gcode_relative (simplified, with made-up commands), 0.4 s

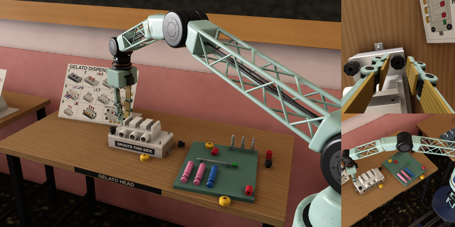R 935 -580 111, 0 0 -100, -29 -96 0, 37. Base. Camera 206 712 765, 32 -86 -40, -93 -36 2

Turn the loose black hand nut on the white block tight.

G91 G1 X-0.2 Y-0.2 Z0.0 A0.1 B0.0 C34.2 S36.4
